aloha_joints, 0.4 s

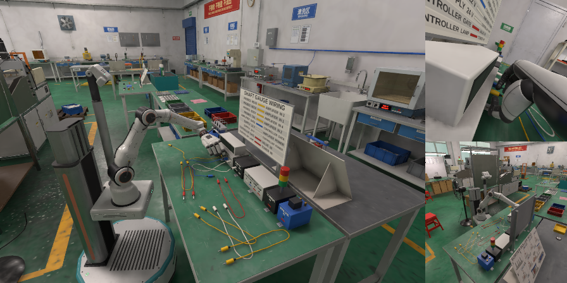R joints -41 28 91 -96 101 105, 660 204 853, 42 -29 -86, 30 -85 44, 10, tips 24 45 154, 25 89 157, 9 62 105, -14 57 94, -30 55 85. Torso joints 295. Base. Camera 540 -1045 1554, 4 91 -42, 100 -4 0
[-0.721, 0.486, 1.591, -1.672, 1.755, 1.835, 0.07, 0.024, 0.045, 0.154, 0.025, 0.089, 0.157, 0.009, 0.062, 0.105, -0.014, 0.057, 0.094, -0.030, 0.055, 0.085, 0.295, 0.000, 0.000, 0.000]

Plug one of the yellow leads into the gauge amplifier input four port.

[-0.721, 0.487, 1.590, -1.670, 1.756, 1.834, 0.02, 0.025, 0.049, 0.155, 0.026, 0.084, 0.157, 0.009, 0.062, 0.105, -0.014, 0.057, 0.094, -0.030, 0.055, 0.085, 0.295, 0.000, 0.000, 0.000]
